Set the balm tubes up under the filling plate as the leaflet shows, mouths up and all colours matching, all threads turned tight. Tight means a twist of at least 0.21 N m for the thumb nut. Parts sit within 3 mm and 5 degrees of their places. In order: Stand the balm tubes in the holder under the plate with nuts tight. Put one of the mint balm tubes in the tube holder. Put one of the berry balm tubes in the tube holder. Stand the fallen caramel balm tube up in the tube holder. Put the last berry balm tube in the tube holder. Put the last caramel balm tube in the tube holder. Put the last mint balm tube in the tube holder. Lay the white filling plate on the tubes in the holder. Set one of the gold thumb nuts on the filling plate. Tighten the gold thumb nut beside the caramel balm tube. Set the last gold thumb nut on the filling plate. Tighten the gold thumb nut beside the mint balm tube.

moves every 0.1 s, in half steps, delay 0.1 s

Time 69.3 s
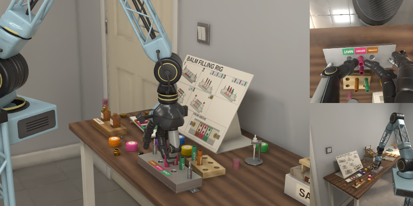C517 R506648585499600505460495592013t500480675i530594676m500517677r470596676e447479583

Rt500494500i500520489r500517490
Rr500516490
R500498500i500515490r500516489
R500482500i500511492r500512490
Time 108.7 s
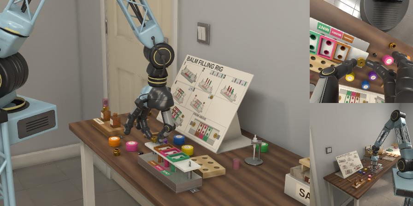C517 R497641610496600506438493578022t500476675i530595676m500521677r470596676e439474589

R500500500500602500500
R500502500500600500500
R500502500500598500500
R500500500500596500500
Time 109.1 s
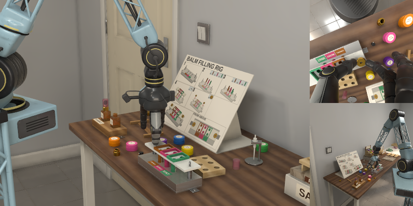C517 R497641610501600507510493599022t500476675i530595676m500521677r470596676e437473597

R500502500501594498500
R500502500501594498500
R500500500500594500500
R500502500500592500500
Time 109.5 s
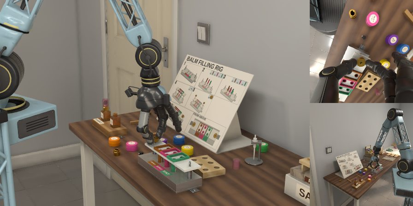C517 R497641610506600504573492568022t500476675i530595676m500521677r470596676e434472606

R500502500500592500500
R500500500500590500500e491506560
R500502500500588500500
R500502500500578500500
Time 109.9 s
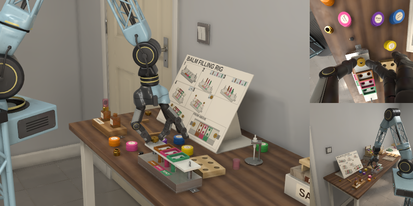C517 R497641610508600500599492514022t500476675i530595676m500521677r470596676e433473615

R500502500500562500500
R500502500498534499500
hold
R501500498500500500500
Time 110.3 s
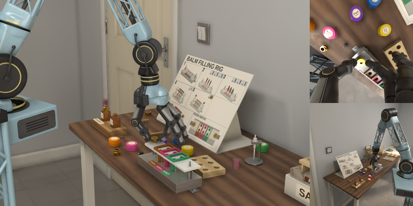C517 R497641610507600496595492469022t500476675i530595676m500521677r470596676e432474624

hold
hold
R498500499502498501500t500505499m500492498r500499500
R498500499503498503500t500501500m500498500
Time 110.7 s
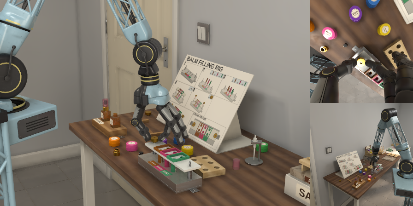C517 R497641610507600497595492469022t500476675i530595676m500521677r470596676e432474623

R498500499501496502500t500499500m500500499r500501500
R498498499499492502500m500500499r500501500
R498496499499478502500t500499500m500500499
R500494500501458502500t500498500m500500499
